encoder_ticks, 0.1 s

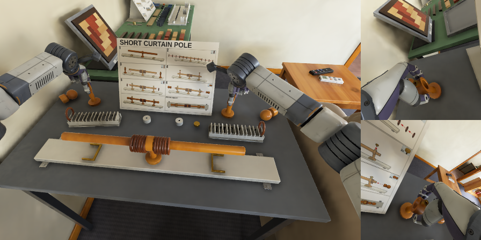R joints 70 23 -66 72 34 -81 63, 719 -151 90, 0 0 -100, 95 -32 0, 43, tips 15 17 124, 23 74 125, 7 74 125, -10 40 60, -21 40 55. L joints 77 46 -76 53 57 -58 41, 734 483 90, 0 0 -100, -88 -48 0, 43, tips 15 -16 124, 23 -74 125, 6 -74 125, -10 -40 61, -21 -40 55. Torso joints 627. Base. Camera 130 8 559, 69 7 -72, 10 -100 0
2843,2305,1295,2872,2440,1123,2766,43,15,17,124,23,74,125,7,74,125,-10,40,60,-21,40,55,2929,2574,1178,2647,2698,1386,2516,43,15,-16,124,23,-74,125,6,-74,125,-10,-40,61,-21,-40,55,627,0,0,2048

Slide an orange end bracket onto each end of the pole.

2867,2311,1285,2880,2461,1109,2768,28,16,29,122,23,68,124,6,68,124,-10,40,58,-21,40,53,2946,2580,1182,2658,2701,1365,2511,28,16,-28,123,23,-69,125,6,-67,123,-10,-41,58,-21,-40,54,627,0,0,2048
